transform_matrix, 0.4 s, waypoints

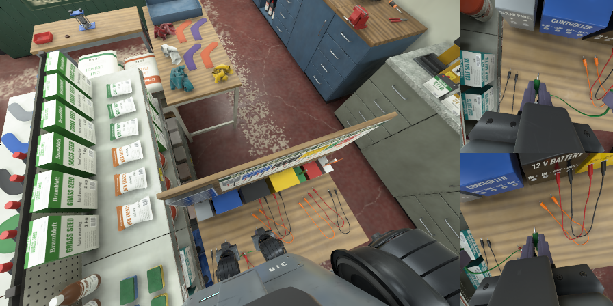R 73 -123 202, 16 0 -99, -3 -100 0, 11. L 72 45 203, 17 -1 -99, -3 -100 0, 11. Base. Camera 213 -19 1060, 34 -12 -93, -33 -94 0
right matrix: 0.986 -0.032 0.164 0.073 -0.032 -0.999 -0.003 -0.123 0.164 -0.002 -0.986 0.202; gripper: 0.011
left matrix: 0.986 -0.025 0.168 0.072 -0.024 -1.000 -0.008 0.045 0.168 0.004 -0.986 0.203; gripper: 0.011
base: 0.000 0.000 0.000

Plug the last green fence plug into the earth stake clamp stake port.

right matrix: 0.988 -0.008 0.157 0.069 -0.009 -1.000 0.000 -0.125 0.157 -0.001 -0.988 0.208; gripper: 0.000
left matrix: 0.987 0.001 0.160 0.069 0.001 -1.000 -0.001 0.045 0.160 0.001 -0.987 0.207; gripper: 0.000
